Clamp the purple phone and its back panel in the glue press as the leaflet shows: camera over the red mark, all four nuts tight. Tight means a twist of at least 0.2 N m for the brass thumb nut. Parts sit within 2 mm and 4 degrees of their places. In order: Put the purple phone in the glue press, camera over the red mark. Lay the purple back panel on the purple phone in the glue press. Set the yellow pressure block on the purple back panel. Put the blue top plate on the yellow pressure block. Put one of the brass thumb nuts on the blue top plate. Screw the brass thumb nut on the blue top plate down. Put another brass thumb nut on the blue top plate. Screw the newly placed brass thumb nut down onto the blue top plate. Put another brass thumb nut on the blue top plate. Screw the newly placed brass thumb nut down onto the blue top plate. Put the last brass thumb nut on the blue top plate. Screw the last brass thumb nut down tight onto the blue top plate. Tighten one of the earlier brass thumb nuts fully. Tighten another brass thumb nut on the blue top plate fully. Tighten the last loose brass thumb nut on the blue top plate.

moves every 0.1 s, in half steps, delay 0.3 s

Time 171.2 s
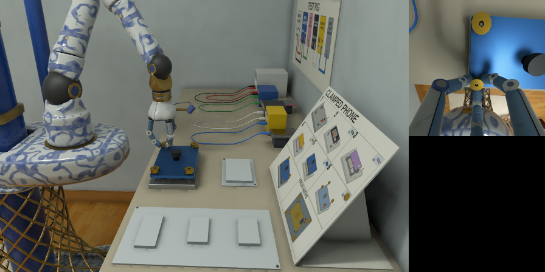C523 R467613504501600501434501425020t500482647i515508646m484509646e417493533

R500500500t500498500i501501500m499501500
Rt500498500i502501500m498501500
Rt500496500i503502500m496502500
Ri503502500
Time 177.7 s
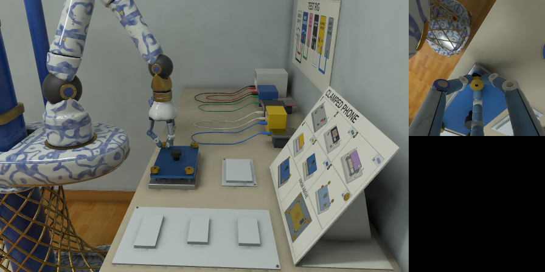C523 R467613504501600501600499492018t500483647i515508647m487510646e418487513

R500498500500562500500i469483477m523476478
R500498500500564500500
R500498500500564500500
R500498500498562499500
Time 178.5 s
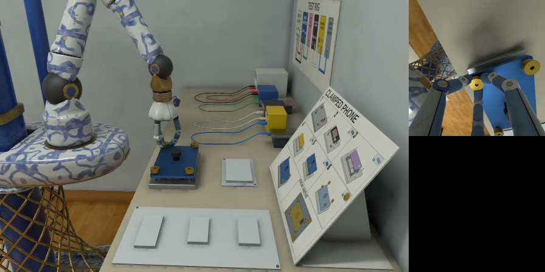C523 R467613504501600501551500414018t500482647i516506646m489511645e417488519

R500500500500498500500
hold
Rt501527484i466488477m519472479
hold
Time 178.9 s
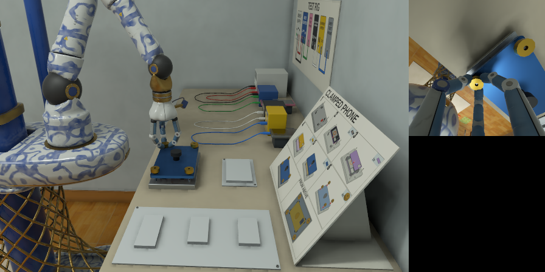C523 R467613504501600501525501403018t500482647i517506646m489511645e417489521

Rt501527484m519472479
Rt501524487i472487482m521477481
Rt500510495i487495494m508489494
Rt500499500i500501500m499500500
Rt500499500i500501500m499500500
Rt500499500i501501500m498500500
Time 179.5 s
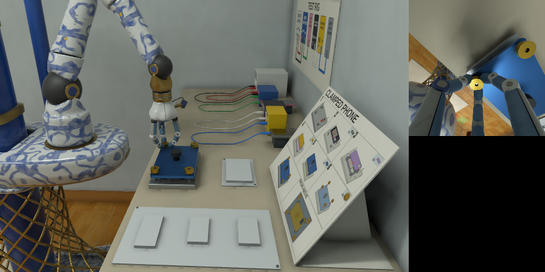C523 R467613504500600501531501405018t500482647i516507647m488510645e417488521

Rt500498500i501501500m498500500
Rt500496500i503503500m496501500
Rt500494499i505505499m492501500
Rt500496499i504505499
Rt500499500i502503500
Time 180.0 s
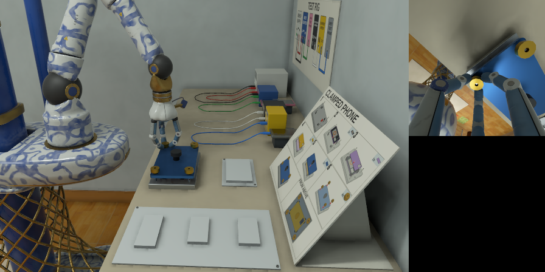C523 R467613504500600501530501405024t500479647i519508647m486512646e417489521

R500498500t500499500i501502500m497501500
R500488500500498500500i501501500
R500474500500492500500m498500501
R506472499500458500500t500499500
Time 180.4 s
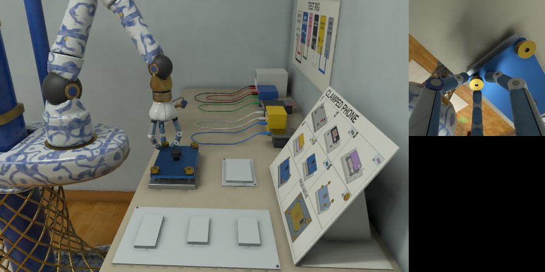C523 R467613504500600501530501405035t500474647i522513646m479513646e417489521

R514478501502418501500
R521486499502400501500
R524492498502396501500
R526494499501394498500
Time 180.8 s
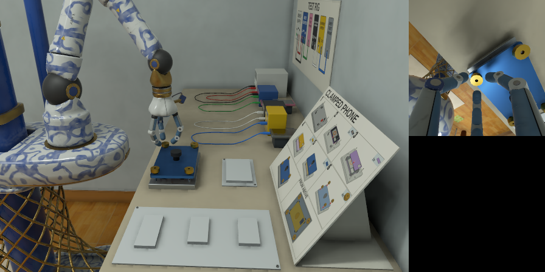C523 R468608504500600501551501414038t500473647i523513646m476513647e414486516

R528496499501394498500e518506496
R528498499502394501500
R526500499500394500500
R527500498501394498500
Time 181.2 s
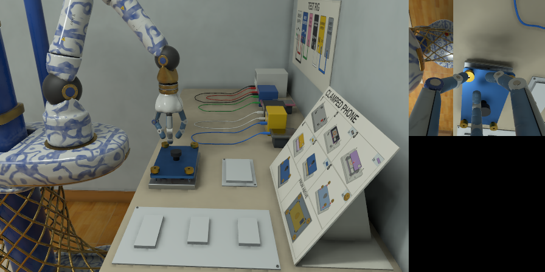C523 R473606504500600501597500477038t500473647i523513646m476513647e417487513

R527500498501394498500
R527500498501394498500
R526500499501396498500
R526502499501394498500e519506495
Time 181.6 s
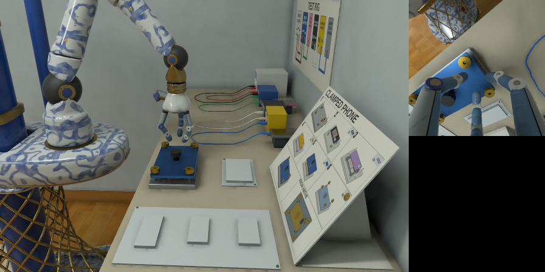C523 R479606503499600501583500555038t500473647i523513646m476513647e422488511

R528502499501394498500
R527504498501394498500
R525504497502396497500
R520512500501404496500
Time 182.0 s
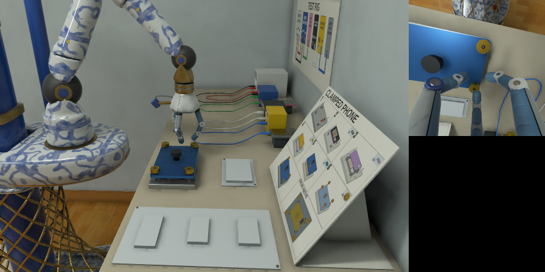C523 R485606503499600500517500599038t500473647i523513646m476513647e427490509

R514520501500418497500
R508520499501450498500
R503516500501482498500
R500510500
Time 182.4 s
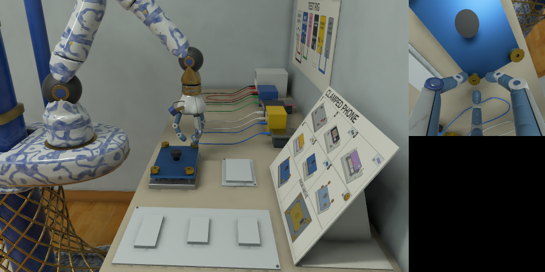C523 R490608503501600500445500583038t500473647i523513646m476513647e431492505

R500506500
hold
hold
hold
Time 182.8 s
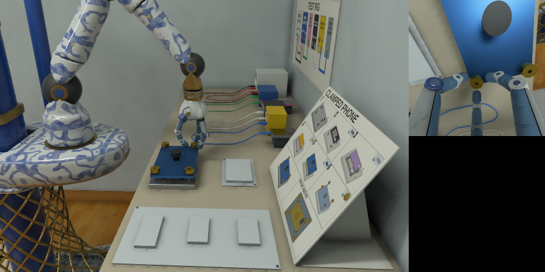C523 R491612503501600501433500574038t500473647i523513646m476513647e433493505

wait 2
R498502499t500505500i497498501m505498500
Rt500510500i492495501m510495500
Rt500512500i490494500m511494500
R500500500500504500500t500503499i496498498m504497498
R500500500500528500500t500510495i487493493m513492492
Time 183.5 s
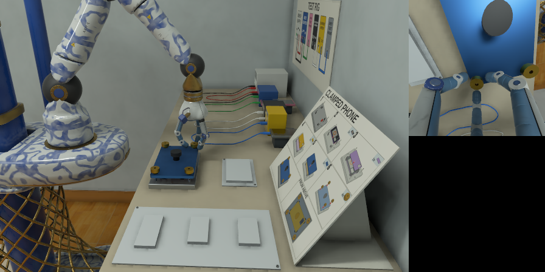C523 R491612503501600501433500574034t500475647i522513647m478512647e433493505

R500500500500550500500t500519489i477487484m524486483e500502520
R498500499499560502500t500525485i471484479m529482478
R498498499499564502500t500524486i473484480
R498498499500564500500i474484481
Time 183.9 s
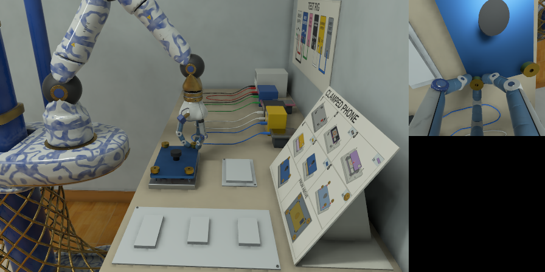C523 R491612503501600501449500586019t500482646i515509645m486510646e433493507

R498498499500562500500
R498498499500562500500m527481479
R498498499500562500500
R498496499500562500500
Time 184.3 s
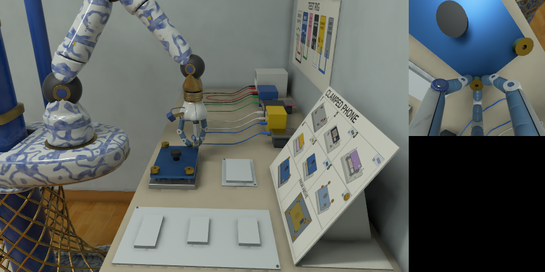C523 R491613503501600501489500599018t500483646i514509645m486510646e433493510

R498496499502562501500
R498498499502562501500
R498498499500562500500
R498496499500562500500e499504524
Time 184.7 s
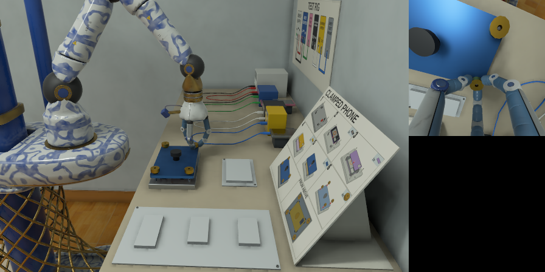C523 R491613503501600501536499593018t500483645i514509645m486510646e433494513

R498496499500562500500i475483481m526480479
R498496499500562500500
R498496499500562500500
R498498499500562500500
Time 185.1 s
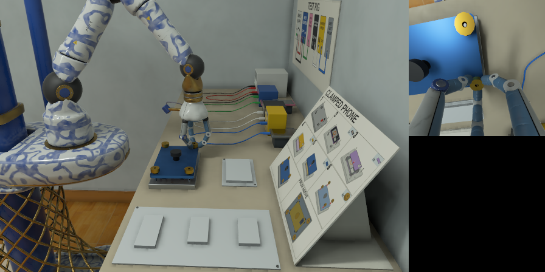C523 R491613503501600501575499566018t500483645i514509645m486510645e433495517

R498496499500562500500
R498496499502564501500m524479479
R498496499502564501500
R498496499500562500500
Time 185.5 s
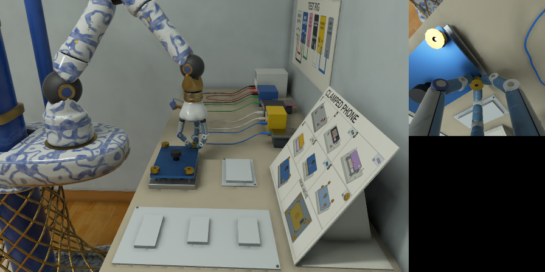C523 R491613503501600500597499525018t500483646i515508645m487510645e433496521

R498496499500562500500i473485481m523478480e498510526
R500496500500562500500
R500496500500562500500
R500496500500562500500i472486481m522477480
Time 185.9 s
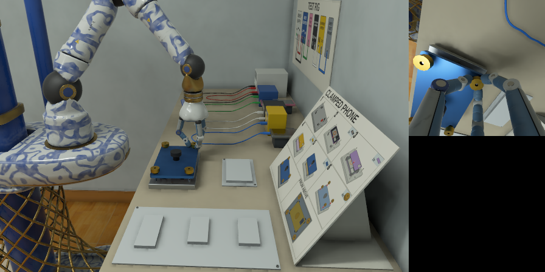C523 R491613503501600501597499477018t500482646i516507645m488510645e434498525

R500496500500562500500
R502496501498546499500i470488481m521476481
R502496501498530499500
R503496502500522500500i468490479m521482482
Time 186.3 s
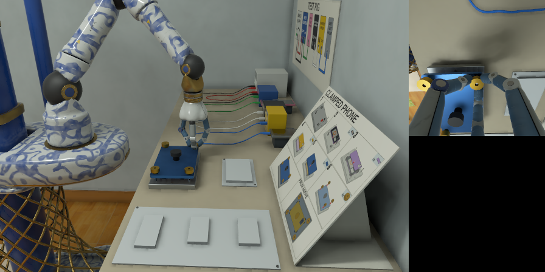C523 R491613503500600501576500435018t500482646i517506646m488510645e434500530

R504496501500522500500
R504498501501522498500i468489479m523485483
R504498501501520498500
R500500500500500500500
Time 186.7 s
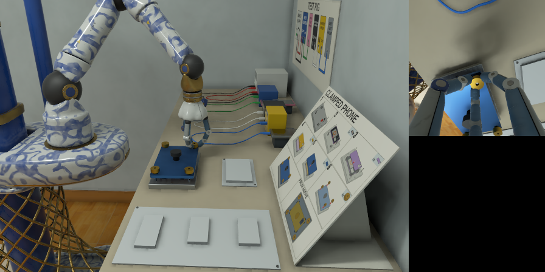C523 R491613503500600500559500419018t500482646i518505646m486504644e434501532

hold
hold
Rt501524486i468489479m523486484
hold
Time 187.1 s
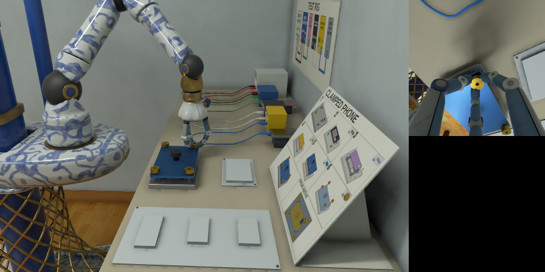C523 R491613503501600501554500416018t500483646i518506646m486504644e434501532

Rt501522488i472488482m521488486
Rt500510495i485495493m510494494
Rt500499500i499500500m500499500
Rt500499500i500501500m499500500
Rt500499500i501501500m498500500
Rt500499500i501501500m498501500
Rt500497500i503502500m497501500
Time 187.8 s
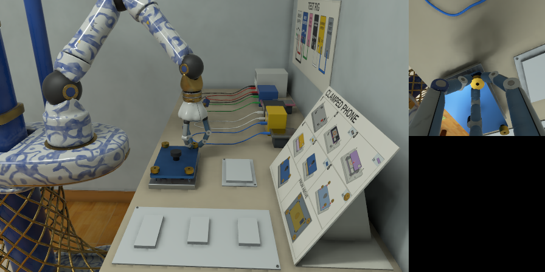C523 R491613503501600501554500416022t500480646i520506647m485505645e434501532

Rt500496499m497502499
Rm498501500
Rt500499500i500502500m497503501
R500500500500498500500t500498501i500503500m497505502
R500486500500492500500t500497501i501504500m496505501
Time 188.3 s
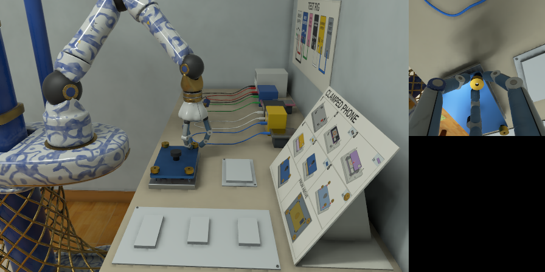C523 R491613503501600501554500416029t500476645i523508647m482507645e434501532

R500466497500484500500m497504501
R491458483500454500500i501502500
R478462463500418500500
R469476449502400501500i500501500m499501500
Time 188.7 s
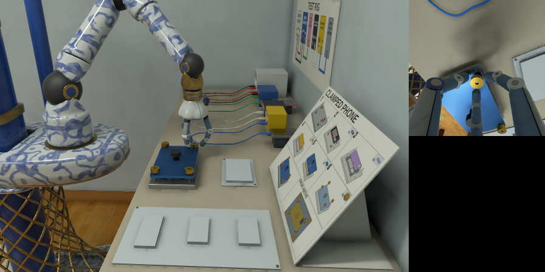C523 R491609503501600501559500419036t500474646i523512647m478512646e432499531

R464488442502396501500e480474440
R460496440500396500500e483480447
R462500441500394500500
R463500439500394500500
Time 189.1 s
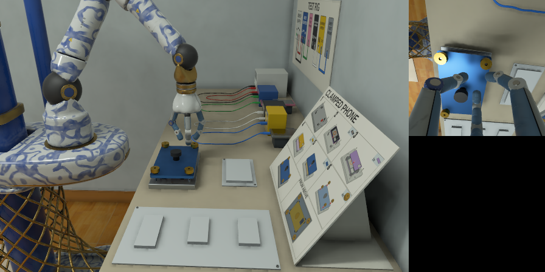C523 R485604492501600502597500476037t500473646i523513647m477513646e426491517

R463500439498394499500
R462498438498396499500
R462500438498396499500
R463502439498394499500
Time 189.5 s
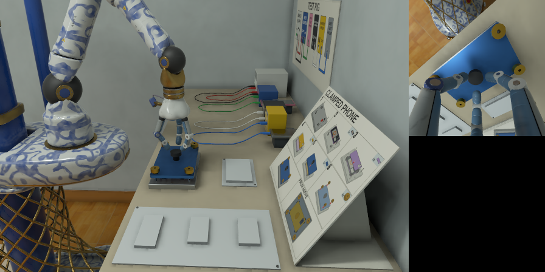C523 R476604478501600502584498554038t500473646i523513647m477513646e422488505

R462506441498394499500e495498474
R469520451498406499500
R478536466497420500500
R487534480497448500500
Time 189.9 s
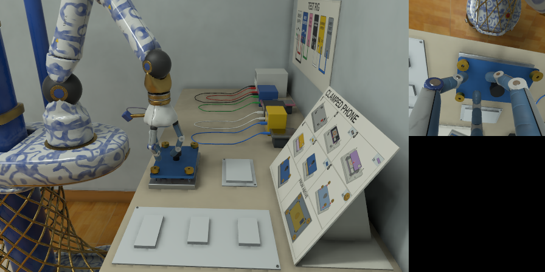C523 R468604464501600502519498598038t500473646i523513647m477513646e419486497

R495522494
R500512500
R500506500500500500500
R500502500
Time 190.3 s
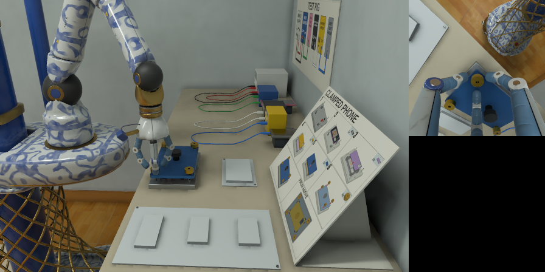C523 R465611459501600501480499598038t500473646i523513647m477513646e423488494

hold
hold
R500500500
hold
hold
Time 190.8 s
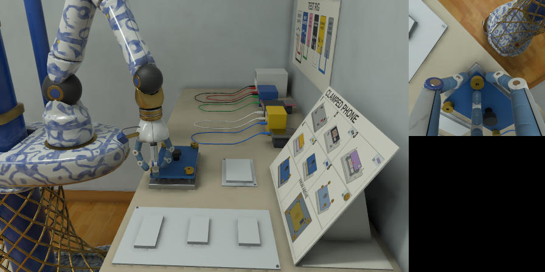C523 R465612459501600501480499598038t500473646i523513647m477513646e424488494

R498502499t500504500i496498500m503498500
R497504500t500509500i492495500m508496500
Rt500512500i489494500m510494500
R500500500500504500500t500506500i495497500m505497500
R500500500500526500500t500506497i491495496m509495496
R500500500500550500500t500515492i480489487m520489488
R500500500500562500500t500523486i470484478m529482478
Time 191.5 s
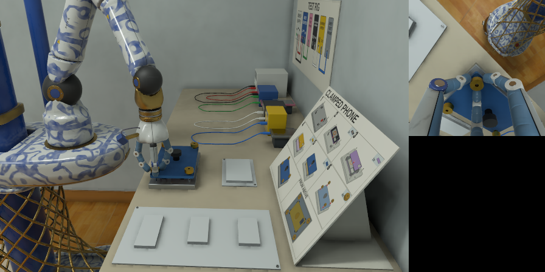C523 R465612459501600501480499598022t500482647i517509647m483510647e425488493

R500500500500562500500t500523486i470484478m528482478
R500498500500562500500m527481479
R498498499502562501500m526481480e511504518
R498498499502562501500m525480480
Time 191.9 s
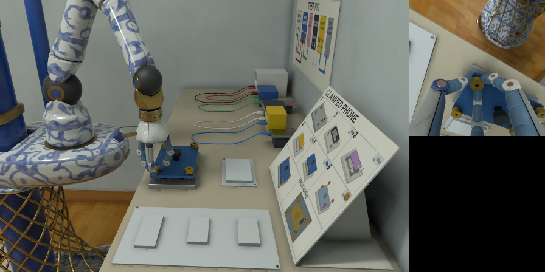C523 R465613460501600501517499598018t500483646i515508646m486510646e426489495

R500498500499562502500
R500498500499564502500
R500498500500562500500
R498498499500562500500
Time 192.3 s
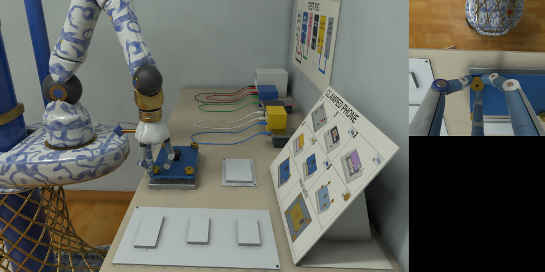C523 R465613460501600501561498580018t500484645i515508646m486511646e428490499

R498498499500562500500
R500498497500562500500m524479479
R500496497500564500500
R498496499500564500500e513508522
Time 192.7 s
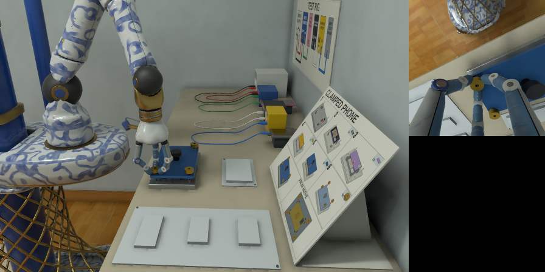C523 R465613460501600501590499543018t500483645i515508646m486511646e430491502

R498498499500562500500i470485478m523478480
R498496499500562500500
R500496497500564500500
R500496497500564500500
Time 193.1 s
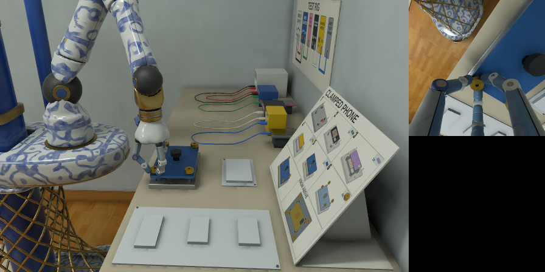C523 R465613460501600501600499496018t500483645i516508646m487511645e433492506

R500496500500562500500i469487478m522477480
R500496500500562500500e517516528
R501496498500564500500
R501496498500564500500i467489478m523484483
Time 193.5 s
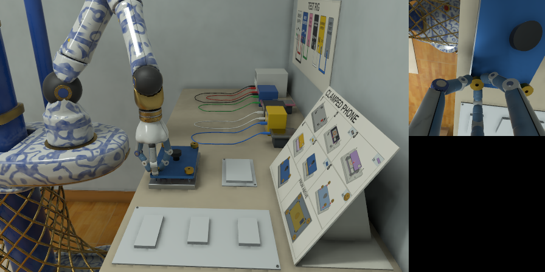C523 R465613460501600501587499450019t500483646i517506646m487510645e435494510

R501496498500560500500m524487484
R501496498500546500500
R502496497500530500500
R502496497500522500500
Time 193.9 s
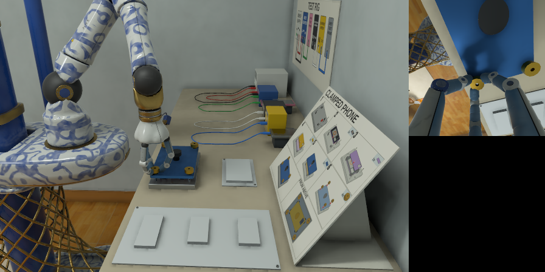C523 R465613460501600501554500416018t500483646i517506646m485503644e439498515

R504496498500522500500
R504496498500522500500t501523487i465491477m523487484
R504496498498522499500
R504496498498522499500
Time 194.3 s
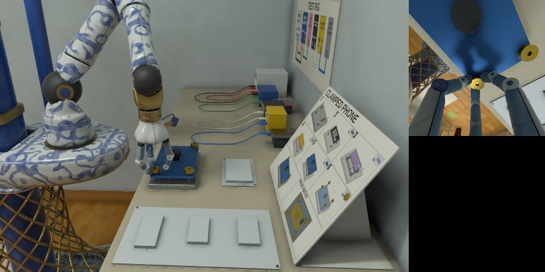C523 R465613460501600501534501406018t500483645i518505646m486505644e440499517

R504496495500522500500
R501500498500492500500
Rt501523487i464493477
hold
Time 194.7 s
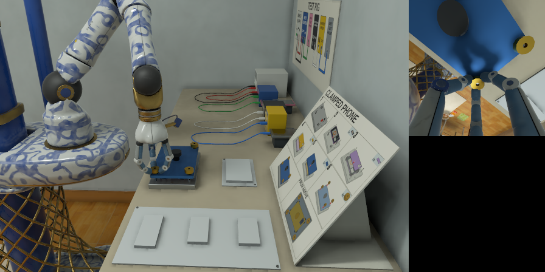C523 R465613460501600501519501402018t500483645i518505646m487506644e441500518

hold
hold
R500500500t501522487i464492476
Rt501522487
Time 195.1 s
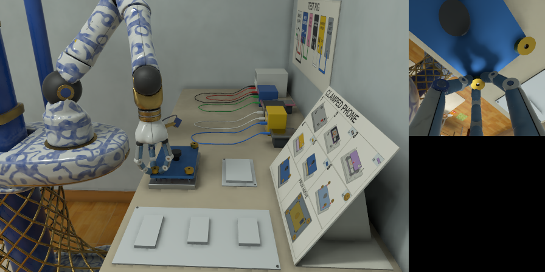C523 R464613460501600501524500403018t500484645i518506646m487506644e440499518

Rt501522487i463492476
Rt501521487
R500500500t502521488
Rt502521488m523486485
Rt502521488
Rt502521487m523486484
Rt501515492i471493484m517489490
Rt500504498i491498497m505497498
Rt500499500i501500500m499500500
Rt500499500m499500500
Rt500498500i500501500m498500500
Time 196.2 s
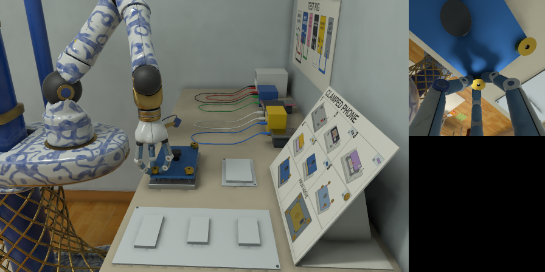C523 R464613460501600500524500403018t500484645i519507647m486507645e440499518

Rt500498500i501502500m498501500
Rt500495500i502504500m495503500
Rt500494501i502505500m495504501
Ri501506500
Ri501505500
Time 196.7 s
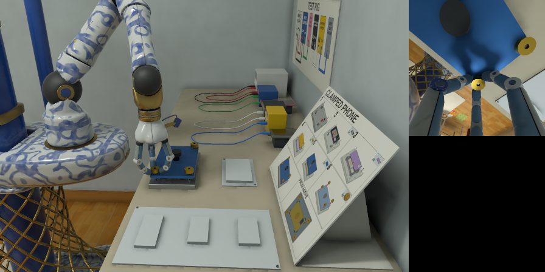C523 R464613460501600501524500403025t500480646i521508647m483509645e440499518

R500496500500498500500t500497500i502505499m497502500
R501482498500494500500i502501500m497502500
R504472498500482500500t500498500i501499500
R511472498502446501500
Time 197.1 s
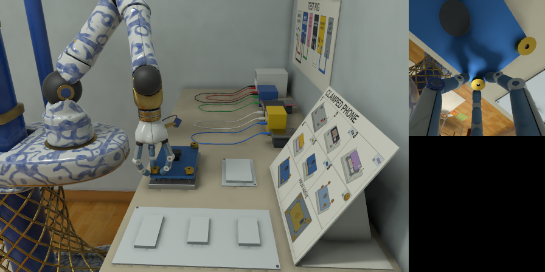C523 R464613460501600501524500403035t500475646i523514646m479512646e440499518

R520480497502410501500
R528486496501396498500e481482465
R530492497501394498500e490488467
R531496499501394498500e494492468
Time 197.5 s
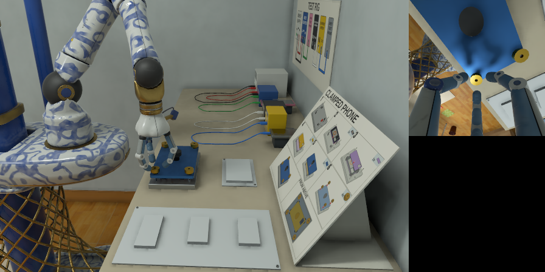C523 R467607460500600501560501420038t500473646i524514646m477514646e434495514

R531496499501394498500e497494470
R531498499501394498500e499496472
R530500497501394498500e503498472
R530500497500394497500
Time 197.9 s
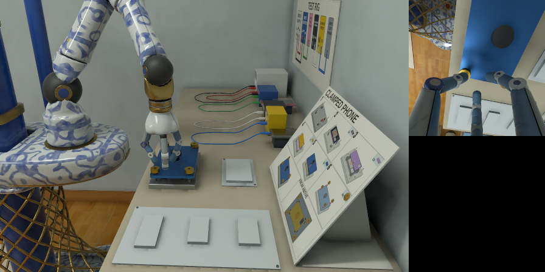C523 R474606459501600502599500489038t500473646i524514646m477514646e433493507

R531500499500394497500
R532500497500394497500
R531502496500394497500
R530502497500394497500e509506482
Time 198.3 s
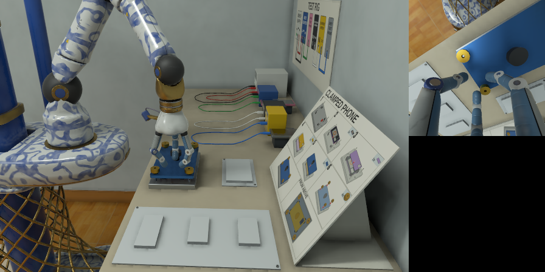C523 R480606459500600502576499565038t500473646i524514646m477514646e434493501

R528506499500398497500
R524516501500406497500
R517520498500424497500
R508518499500458497500
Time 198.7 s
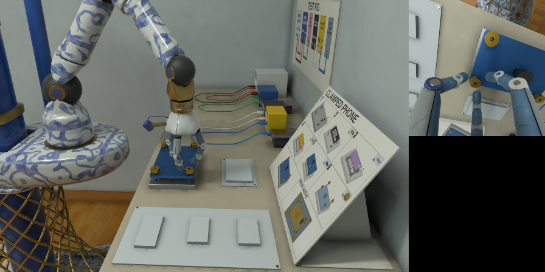C523 R487607459500600501506499600038t500473646i524514646m477514646e436494496

R500516500
R500510500
R500506500
hold
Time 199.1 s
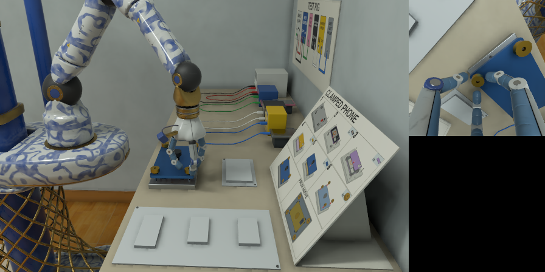C523 R490611458501600501470499595038t500473646i524514646m477514646e438496493

hold
hold
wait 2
R497502500t500503500i497499500m502499500
R496504499t500508500i493496500m507496500
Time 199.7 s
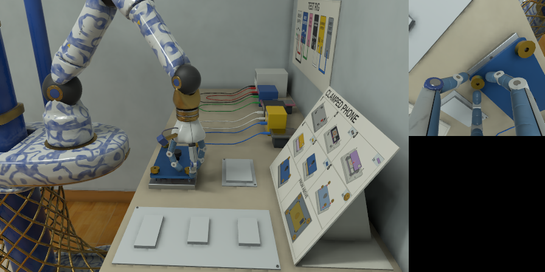C523 R490612458501600501471499596038t500473646i524514646m477514646e439496493

Rt500512500i490494500m510494500
R500500500500504500500t500511500i490494500m510494500
R500500500499526502500t500503499i495497498m504497498
R500500500499550502500t500511494i485491491m515491491
R500500500500560500500t500520487i474486481m525485481e510506520
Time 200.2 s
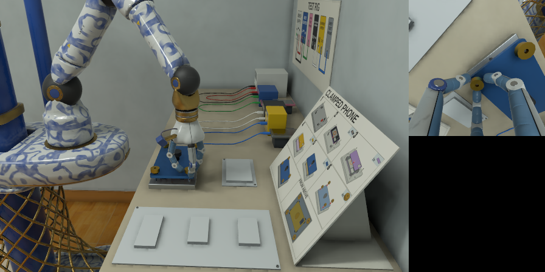C523 R489612458501600501471499596023t500482647i517510647m483510647e439496492

R500498500500562500500t500523486i470484478m528483479
R500498500500562500500
R500498500500562500500i472484479m526482480
R500496500502562501500
